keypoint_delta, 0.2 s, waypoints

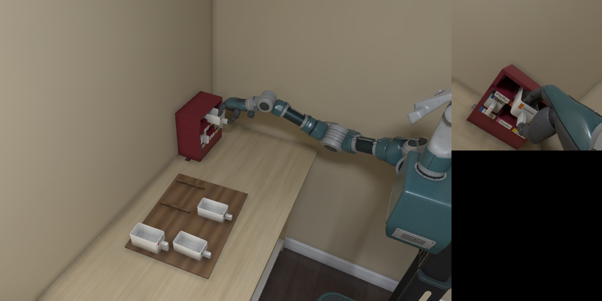R 16 845 1268, -41 89 17, -81 -45 39, 27, tips 14 24 124, 25 66 125, 7 66 126, -10 43 56, -22 42 51. Base. Camera 1050, 2 63 78, 100 -2 0

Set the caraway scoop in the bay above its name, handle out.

R481499509487494506511507495t503522494i498490497m499490496r500500500l501499501 B500500500
